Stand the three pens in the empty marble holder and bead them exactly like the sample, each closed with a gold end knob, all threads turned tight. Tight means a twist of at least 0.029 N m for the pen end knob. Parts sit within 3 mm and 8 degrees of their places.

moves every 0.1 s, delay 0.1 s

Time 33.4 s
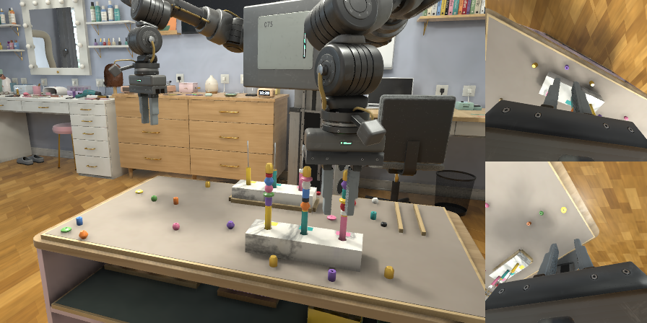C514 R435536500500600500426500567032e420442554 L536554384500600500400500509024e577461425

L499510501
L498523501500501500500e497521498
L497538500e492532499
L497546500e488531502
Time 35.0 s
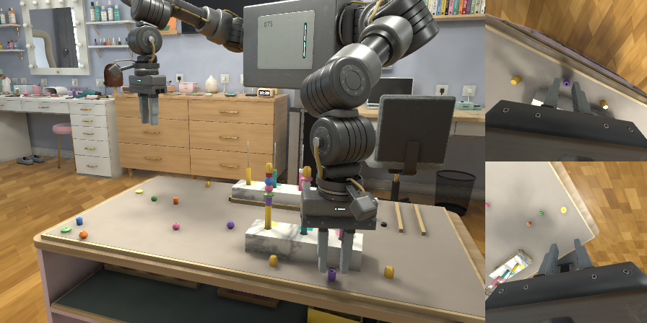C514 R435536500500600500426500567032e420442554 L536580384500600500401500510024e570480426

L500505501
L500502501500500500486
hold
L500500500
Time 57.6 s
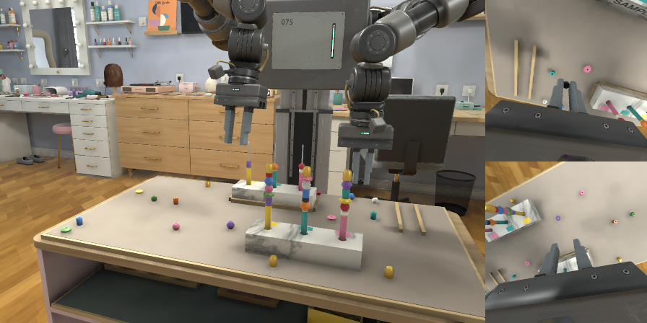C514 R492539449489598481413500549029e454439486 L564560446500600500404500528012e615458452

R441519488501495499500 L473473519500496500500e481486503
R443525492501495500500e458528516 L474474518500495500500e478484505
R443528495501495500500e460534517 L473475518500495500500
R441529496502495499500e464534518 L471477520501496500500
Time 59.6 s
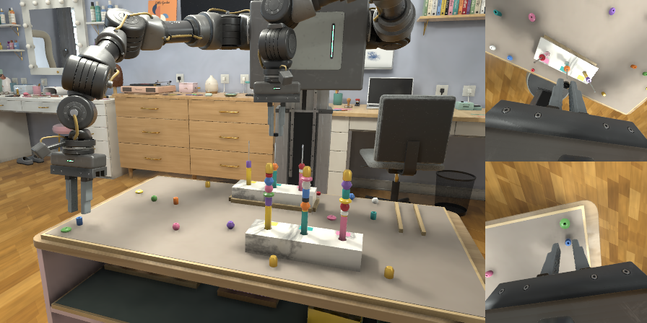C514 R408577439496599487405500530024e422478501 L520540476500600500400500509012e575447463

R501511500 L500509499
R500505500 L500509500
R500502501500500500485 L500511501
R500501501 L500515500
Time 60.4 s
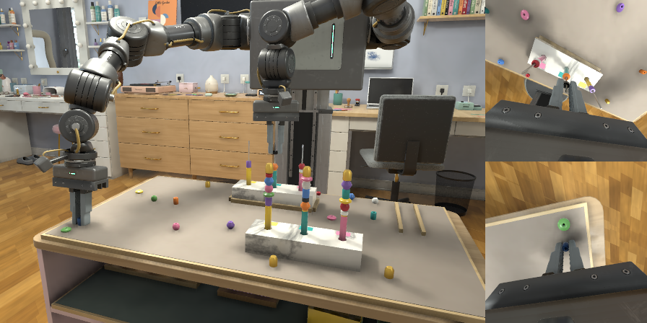C514 R408583439496599487405500530012e423482500 L520552475500600500400500509012e573456462

L500511500
L500506500
L500502500500500500512
hold
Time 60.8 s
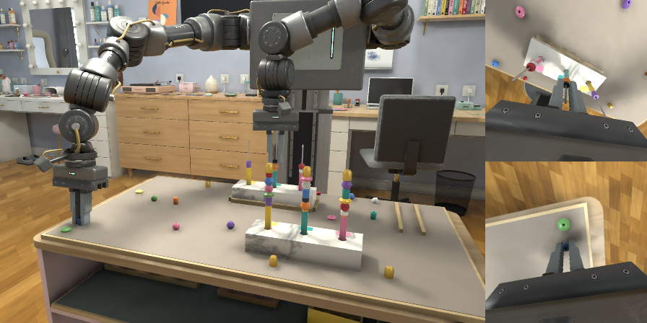C514 R408583439496599487405500530012e423482500 L520557475500600500400500510012e572460462

L501500500
hold
hold
L500500501
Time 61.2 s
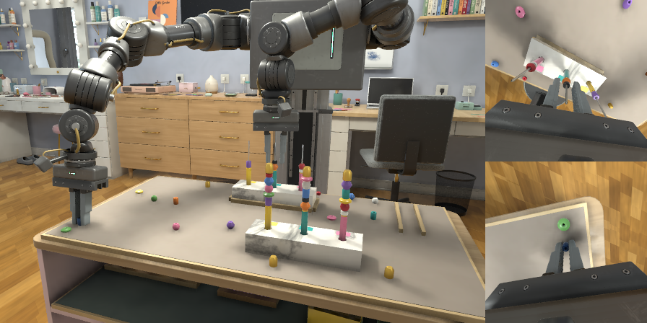C514 R408583439496599487405500530012e423482500 L520557475501600500400501510024e572460462

hold
hold
hold
R503487501 L501493506
R508475502 L502485514
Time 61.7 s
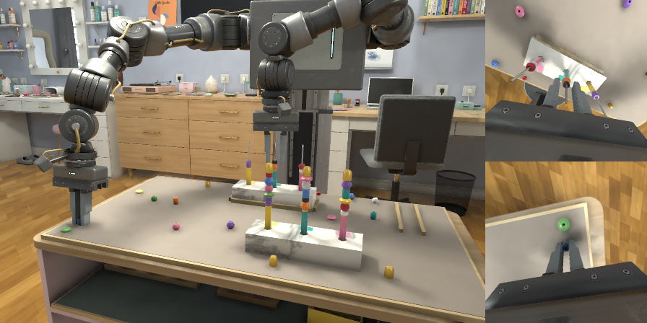C514 R408583439496599488405500530012e423482500 L520557475501600500400501509024e572460462

R523466508500501500500 L504476523e501481502
R539464514500502500500 L507471529e500476504
R548466516500503500500 L514469528
R552472517501503500500 L522472522
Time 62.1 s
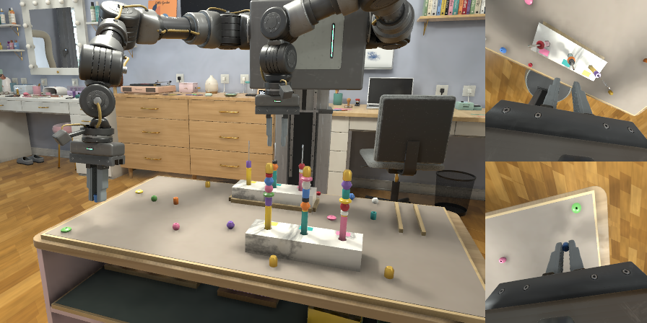C514 R420569443495599487405500532012e417471505 L522546485500600499400500510024e572453463

R553476517501503500500 L532482509
R554477517501504499500 L540494496501499500503
R554476518501505499500e509483492 L542506490
R555476518501505500500 L541514488
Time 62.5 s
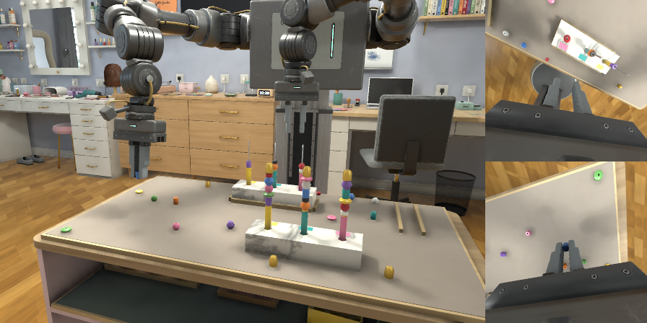C514 R442558450495599487407500538012e416465506 L536540488500600500400500509024e582447460

R555477519501505500500 L540519488
R555477518500505500500 L538523488
R555478518500505500500e529474478 L536526489e531518491
R555479518501505499500e535472477 L535527489
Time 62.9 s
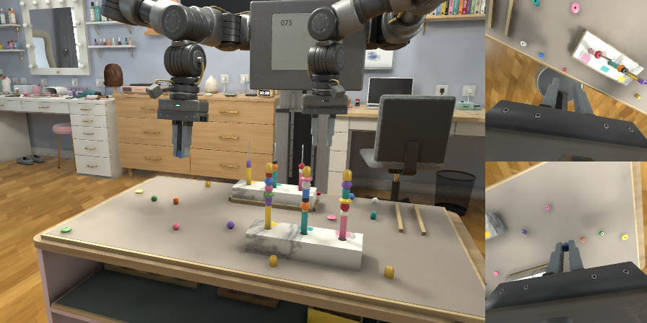C514 R465548458493599487410500544012e423458500 L553549483500600500400500509027e598453454

R557481519501504499500e541470477 L535527489
R557486520501504500500e545475477 L535527490
R557489519501504500500e549483477 L535527489
R559493520501504500500e553490477 L535528489
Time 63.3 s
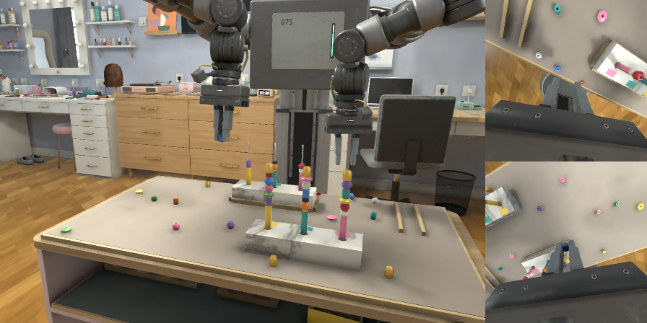C514 R489540466493599488413500550012e440446490 L568561478500600500400500509027e612462452

R559496520501504500500e558484481 L534528489
R556499519500503500500e560485485 L533527490
R546500516500502500500e550491490 L528522492
R533501512 L519515494
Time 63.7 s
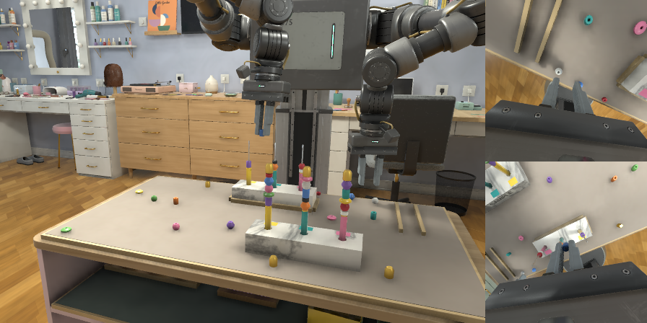C514 R514539474492599488416499554012e465439482 L582573473500600500400500509027e628471452

R517500506500501499500 L509508497
L502502499
hold
hold
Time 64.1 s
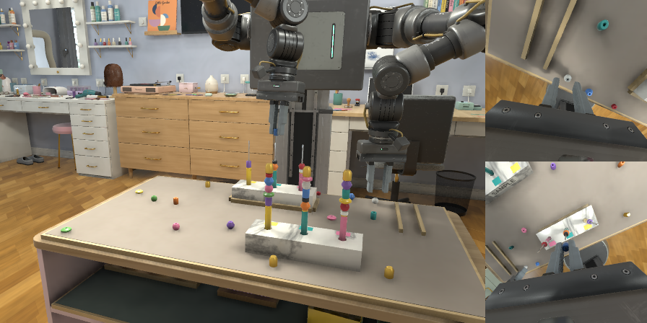C514 R520539476492599489417500555012e474439480 L586576472500600500400500509027e634475453

R499506498 L499510499500501500500
R498511496 L498520498
R498511496 L498519498500500500500
R499509498 L499511499
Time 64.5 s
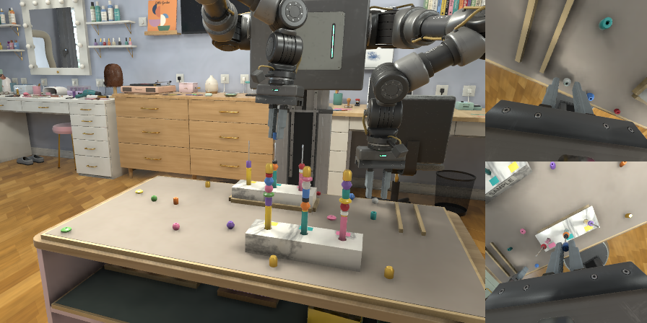C514 R520542475492599489417499555012e474441479 L586581472500600500400500509027e634478453

R500511500 L500505500
R500514501 L500502501500500500484
R500518501
R500521500
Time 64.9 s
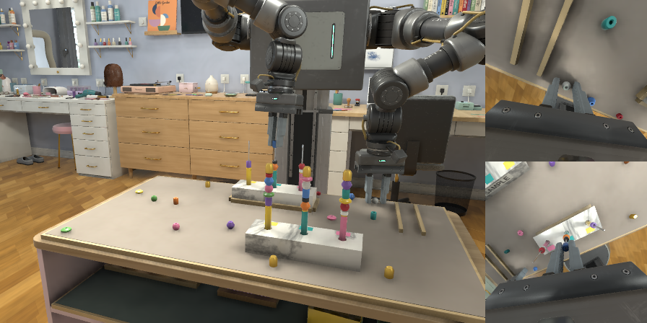C514 R520547475492599489417500555012e474446478 L586583472500600500400500509019e633481454

R501518500
R501513501
R501507501
R500503500500500500512
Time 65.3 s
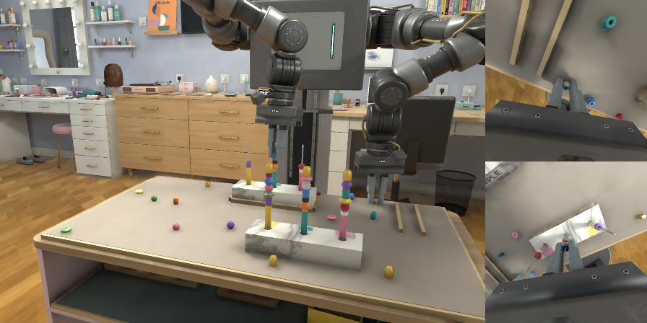C514 R520554475492599489417500555012e475452476 L585583471500600500400500509015e633481454

R500501500
hold
hold
hold
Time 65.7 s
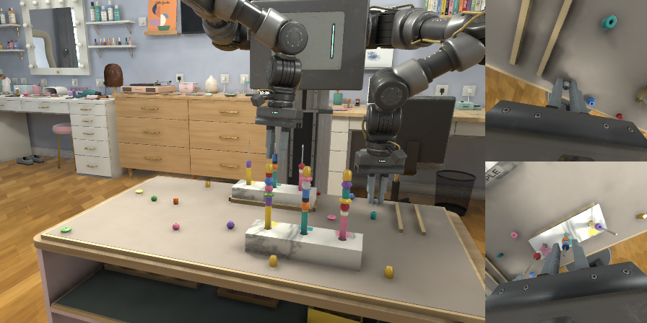C514 R520555475492599489417500555024e475453476 L585583472500600500400500509015e633481454

hold
hold
R497488497 L499492500
R492477491 L497482500
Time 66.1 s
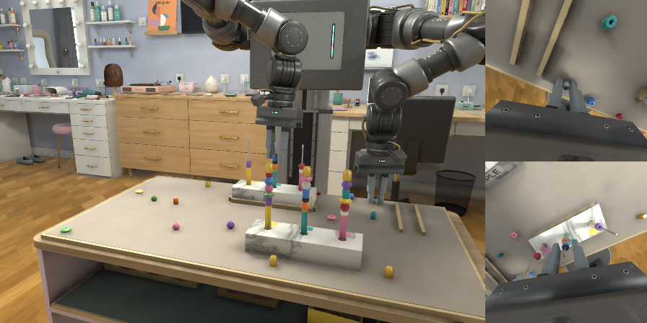C514 R520555475492599489417499555024e475453476 L585583472500600500400500509015e633481454

R479476476e477479509 L491473501
R466483461500502500500e468485510 L484468502
R458492453499502500500e468495509 L478467501
R455500452498502501500e472503507 L474469501
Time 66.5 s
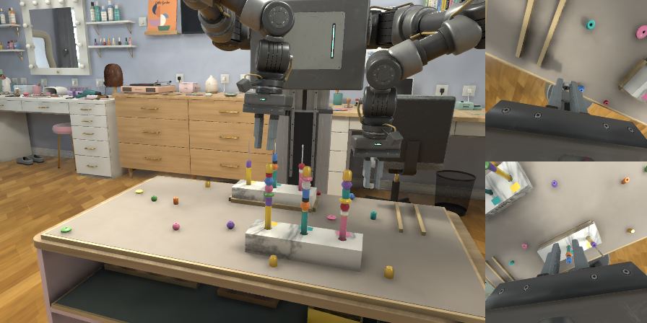C514 R510546463492599489417500556024e466445480 L581571472500600500400500509015e630473452

R452506457498503501500e473506507 L472471501
R449509463498503501508 L471472502
R445512470498503501500 L471473502
R442515476498503502500 L470474502
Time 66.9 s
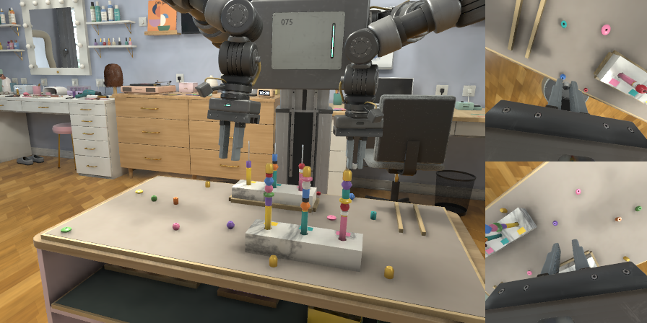C514 R488548445490599487420500559027e454447483 L569559473500600500400500509015e619462451

R440518483498503502500 L469474502e472477504
R440519488498503501500e466521514 L469475502e472477505
R440519491498504501500e462530517 L469475502
R438520491498504502500e467528517 L468476502
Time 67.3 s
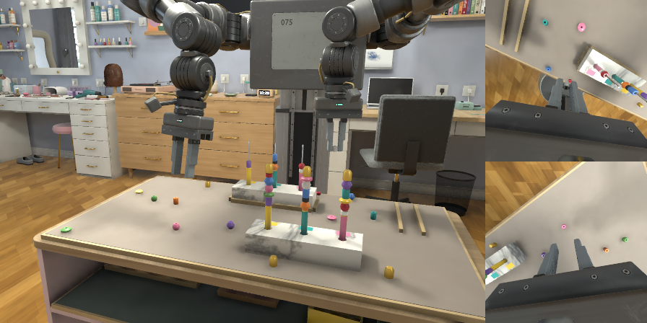C514 R463556438487598486423499563032e441454488 L556548473500600500400500509015e607453453

R439521491498503502500 L467479502
R439520491498503502500e477523515 L465482502
R440519491498503501500 L463486503
R439520492498503501500 L462491503
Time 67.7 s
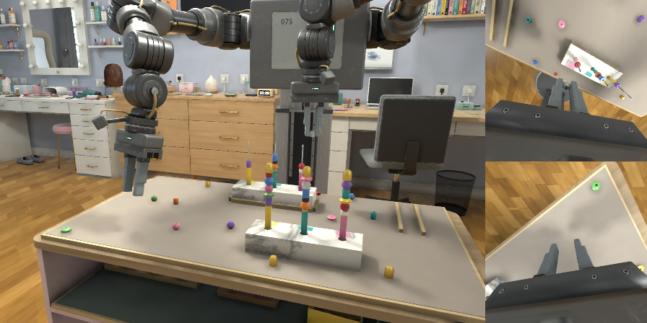C514 R436565434485598484426499567032e429465494 L541539474501600500400500509015e595446456

R440520491498502502500 L461497502
R443519490498502502500 L462502502
R454515492 L470505502
R467510494 L479506501
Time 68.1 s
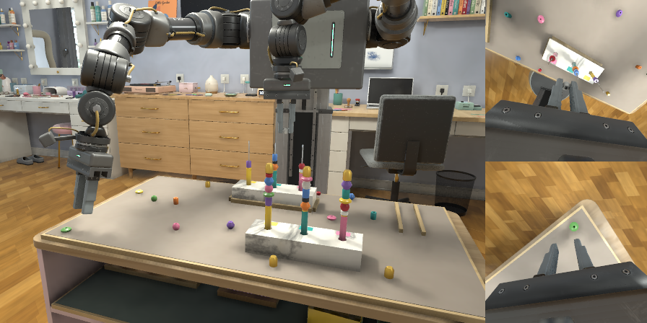C514 R410573431482597483428499570032e426474497 L524538476501600500400501510015e580446461

R484505496 L489503501
R495501498
hold
L501500500
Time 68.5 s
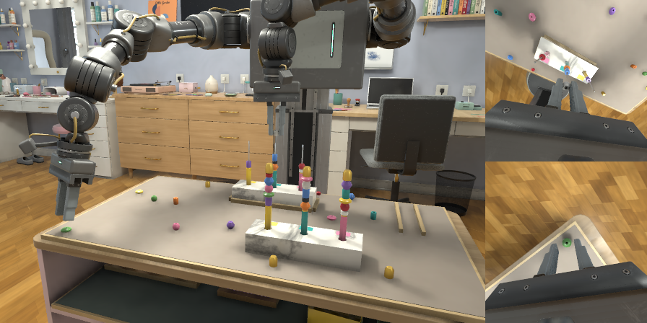C514 R404575430482597483428499570032e428479496 L520539476500600500400500509015e575448463

hold
hold
R500510500500501500500 L499506498
R500519500 L498511496
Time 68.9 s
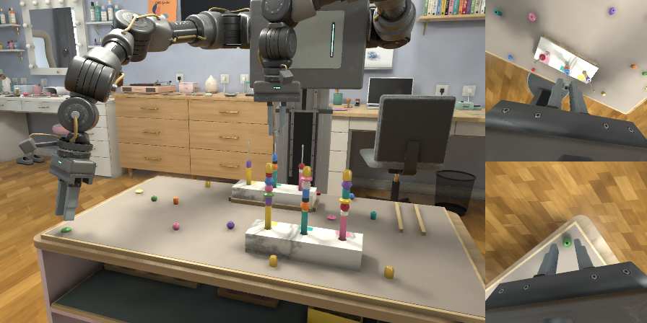C514 R404576430482597482428499570032e428479496 L520540476500600500400500509015e575448463

R500519500 L499511496
R500512500 L500510498
R500506501 L500517501
R501502500499500500485 L500523501
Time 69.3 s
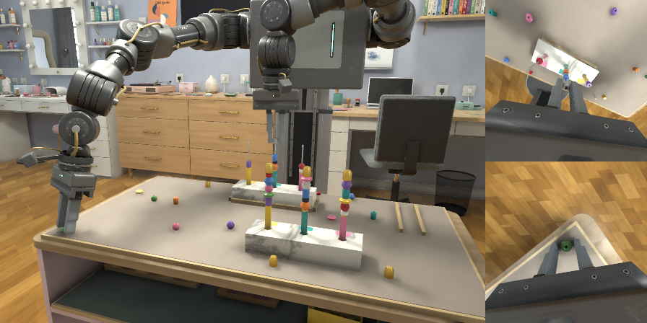C514 R404583430482597483429499570032e430484495 L520545474500600500400500509015e574451462

L501518500
R500500500 L501508500500500500512
L500501500
hold
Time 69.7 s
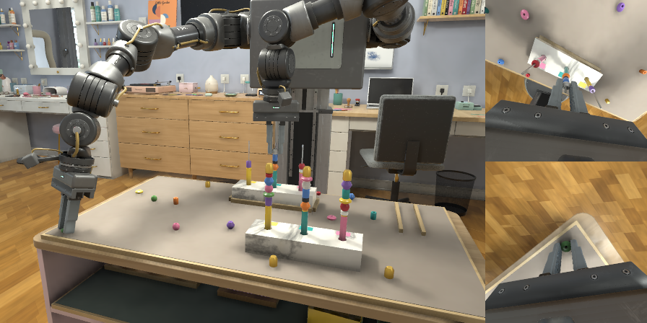C514 R404583430482597482429500570019e430485495 L520551474500600500400500509015e573456462

hold
hold
hold
hold
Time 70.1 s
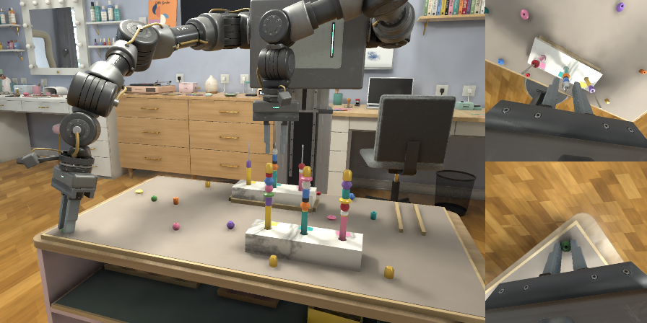C514 R404583430482597482429500570019e430485495 L520551475500600500400500509027e573456462

hold
R503488501 L500492500
R507475503 L500484498
R520466510500502500500 L499478489
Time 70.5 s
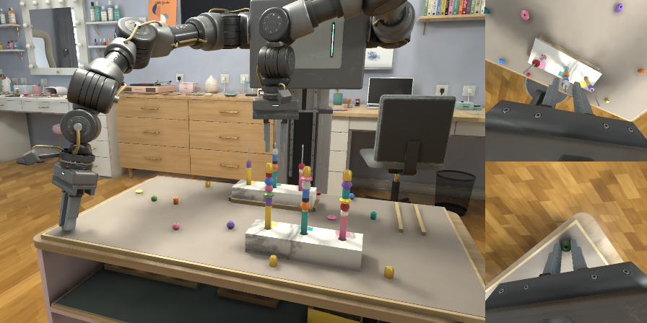C514 R405580430482597482429500570019e429483495 L520549474500600500400500509027e573455462

R534464518501504500500e482463513 L497478478
R543467522501506500500 L496485469e501487503
R546472524501507500500 L497495465
R548475524500508500500 L502505465
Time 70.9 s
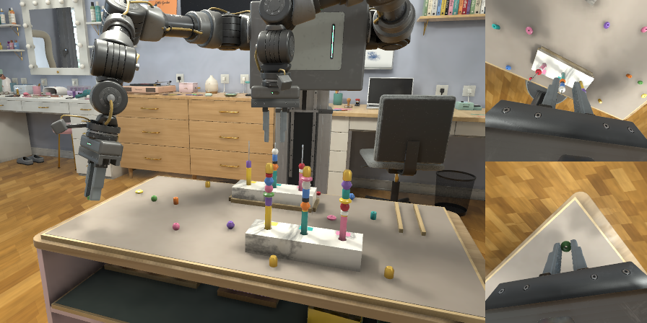C514 R419565438480597483434499575019e422469500 L518541464500600500400500509027e575450463

R549477525500509500500 L509514469500500500506
R549477525501510499500 L517519476
R550476525501510499500 L523523482
R550477526501511500500e521476485 L526526488
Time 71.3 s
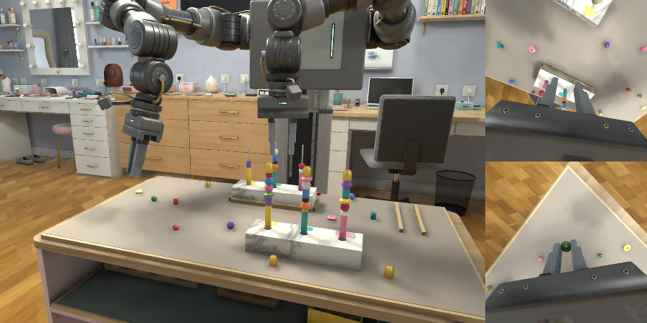C514 R440555448479597485444500583019e421462501 L523548452501600501400501509033e577452461

R550477525501511500500e528467482 L526526492
R550477526501511500500e532466482 L527527494
R551479527501510500500e537466482 L527526495
R550483527501510500500e540472482 L528526496
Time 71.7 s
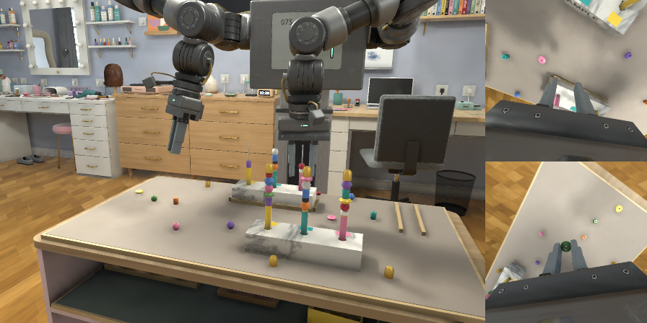C514 R461545459476596488457500590019e431450495 L534559449500600500400500510033e586459456

R552486527501510500500e547472482 L527526497
R553490527501510500500e548477483 L527526497
R553492527501509500500e548486484 L526525497
R554496528501508499500e550490486 L522520497
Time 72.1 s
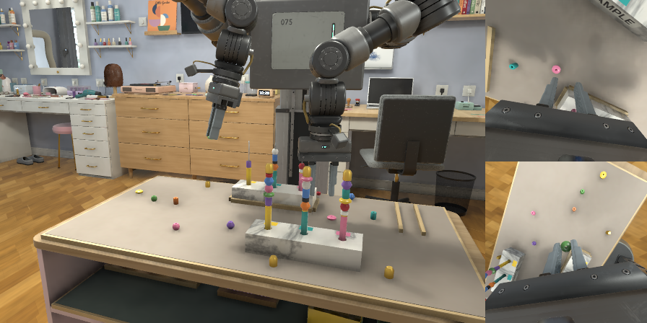C514 R483539470475596492470500595019e450438487 L546571447500600500400500509033e595466453

R552499527501507499500e555487489 L515514498
R542500522501505500500e547491492 L508507499
R531500516501503500500e533497495
R516501509 L500500500
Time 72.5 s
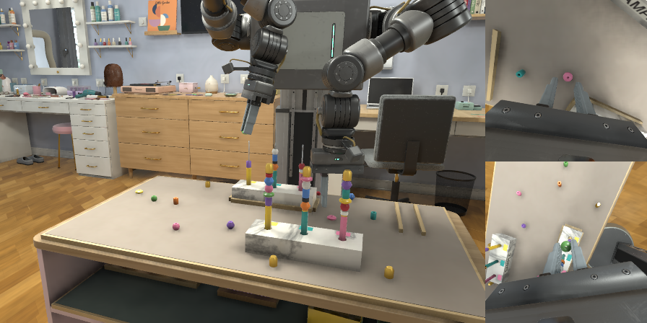C514 R503539480474596494478500598019e472433483 L552576446500600500400500509033e600471452

hold
hold
R500500500
R500500500 L500501500
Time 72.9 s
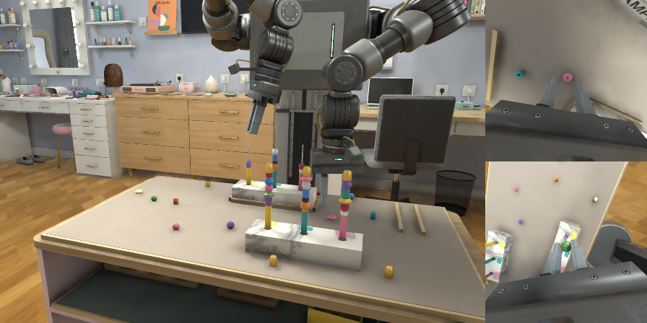C514 R505539481475597495479499598019e476434482 L551576446501600500400500509033e601471452

R496505499 L499510498
R492510498 L497519497
R494511498 L497518498
R498510499 L499512499
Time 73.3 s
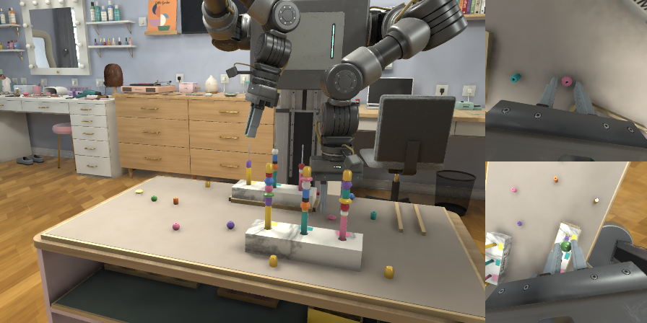C514 R503542481475597495479499598019e474435481 L551581445501600501400501509033e599474453

R500512500 L500506500
R501516500 L501502501499500500484
R501521500
R500524500 L500500500
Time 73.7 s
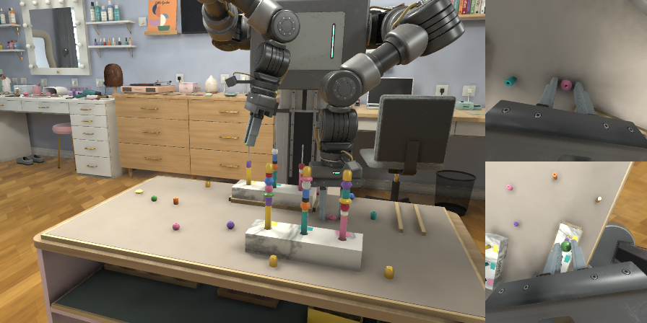C514 R503548480475597495479499598019e474441479 L551583445501600500400501509032e598477453

R500521500
R500516501
R501508501
R500503500500501500513
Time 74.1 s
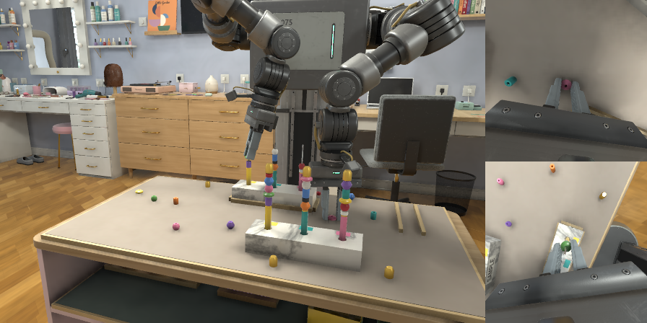C514 R503556481475597495479499598019e476449477 L551583445501600500400501509020e598476453

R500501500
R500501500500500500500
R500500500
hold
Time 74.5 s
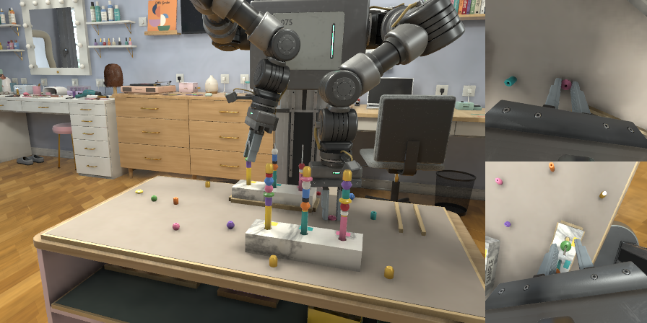C514 R503556480475597495479499598032e476450477 L551583445501600500400501509020e598476453

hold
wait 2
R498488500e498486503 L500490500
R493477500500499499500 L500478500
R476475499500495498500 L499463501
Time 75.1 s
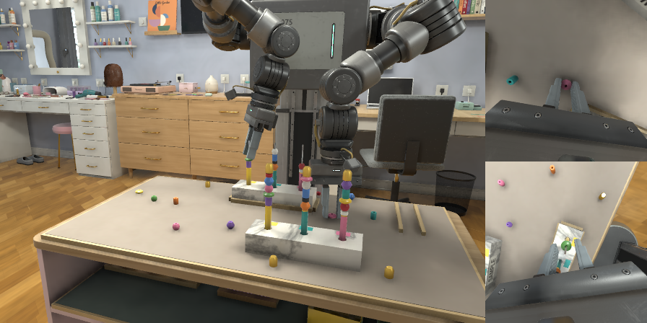C514 R502553480475597495479499598032e476447477 L551581445501600500400501509020e599475453

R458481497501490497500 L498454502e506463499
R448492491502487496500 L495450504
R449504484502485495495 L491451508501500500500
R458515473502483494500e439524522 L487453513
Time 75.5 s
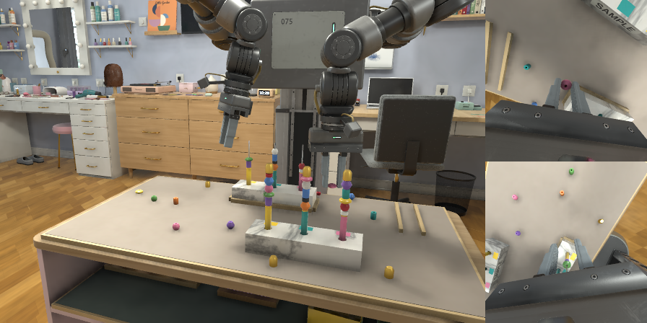C514 R485547478481598494465499594032e456440484 L549561447500600499400500509021e601461453

R467522464503481495500e454533516 L483457517
R475527458503480495500e468539510 L478463523
R482528455503480495500 L474469527
R486530454503481495500 L470476531
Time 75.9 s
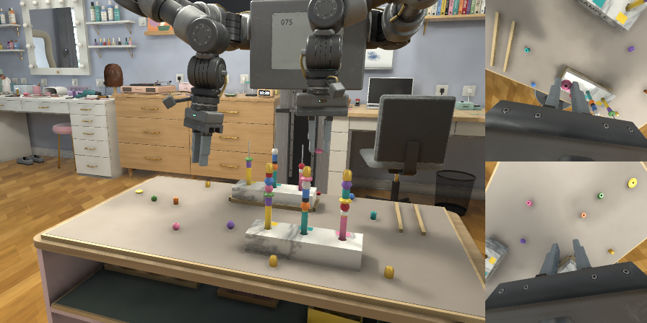C514 R471557462491599495440499580027e435453492 L541544455500600500400500509020e598449455

R488530453503481495500 L468482533
R489530453504483496500 L466490535
R489529454503485497500 L466498534
R492524462502489498500e527528485 L473505528
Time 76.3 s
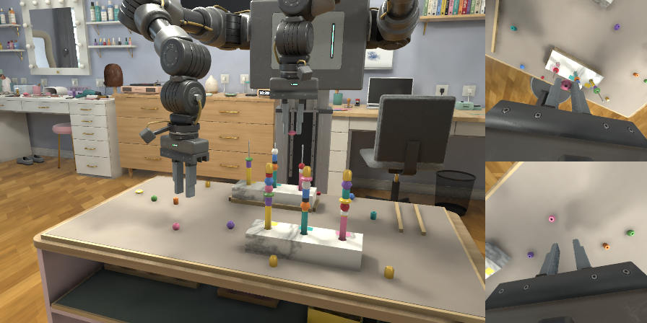C514 R465570443498600500422499562027e439464488 L527537469500600500400500509020e585444460

R495517473501493499500 L481507519
R499509485 L491505510
hold
hold
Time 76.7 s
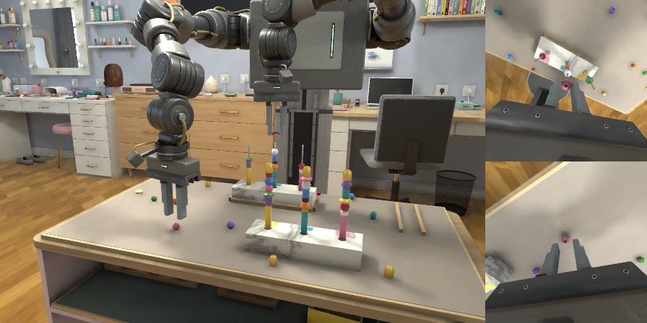C514 R462576433500600501417499555027e448473483 L520539476500600500400500509020e575446463

L500500500
hold
hold
R500510500e501511500 L499505497
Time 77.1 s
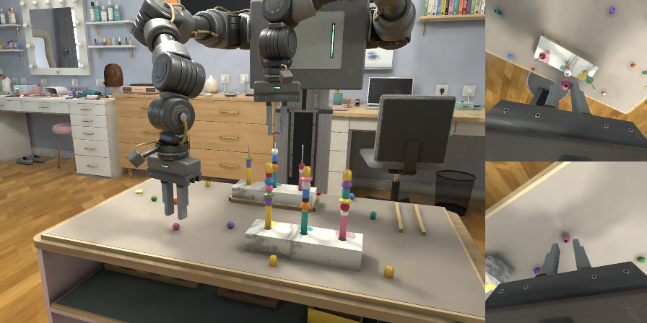C514 R463576433500600501417499555027e448473483 L520539476500600500400500509020e575447463

R500519499e503521501 L498510494
R500519500 L498511495
R500512499 L499510498e498503500
R500505500 L500510500
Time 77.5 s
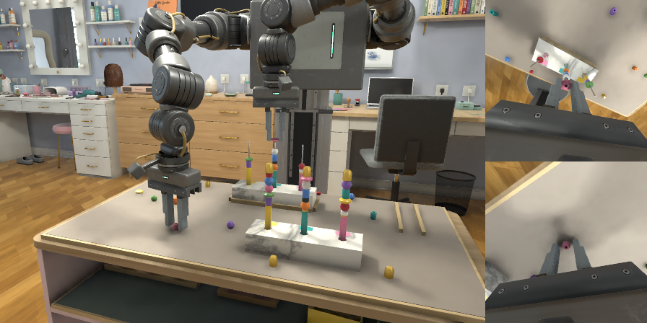C514 R463582432500600501417499555027e449479483 L520543475500600500400500509020e574449463

R501502501500500500484 L501511501
L500509501
L500504500500500500512
hold
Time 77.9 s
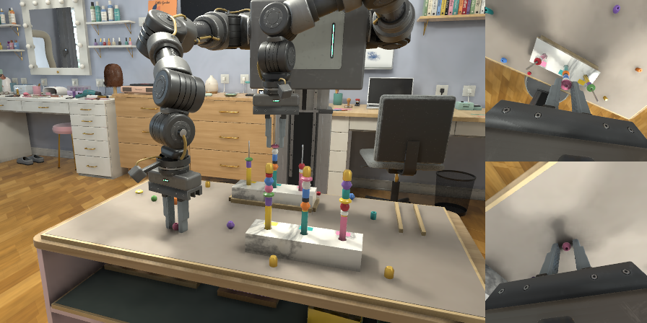C514 R463584433500600501417499555019e450481482 L520547475500600500400500509020e573451463

hold
L501500500
hold
hold
